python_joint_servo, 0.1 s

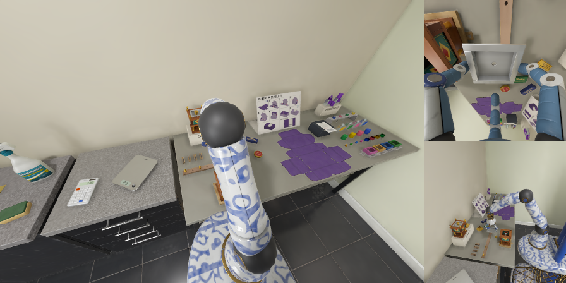R joints -21 27 -28 105 -4 50 31, 503 -83 162, -1 -27 -96, 83 -54 14, 85, tips 0 -57 146, 44 27 147, -38 22 147. Torso joints 582. Base. Camera 19 129 760, 68 -19 -70, -27 -96 0
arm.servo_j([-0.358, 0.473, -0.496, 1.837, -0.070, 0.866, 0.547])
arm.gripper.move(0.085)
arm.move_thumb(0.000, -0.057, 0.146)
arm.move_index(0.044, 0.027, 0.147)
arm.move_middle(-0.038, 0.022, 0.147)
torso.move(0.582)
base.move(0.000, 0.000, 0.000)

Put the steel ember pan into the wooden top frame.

arm.servo_j([-0.404, 0.275, -0.536, 2.043, -0.175, 0.845, 0.527])
arm.gripper.move(0.070)
arm.move_thumb(0.000, -0.053, 0.147)
arm.move_index(0.040, 0.022, 0.147)
arm.move_middle(-0.037, 0.021, 0.147)
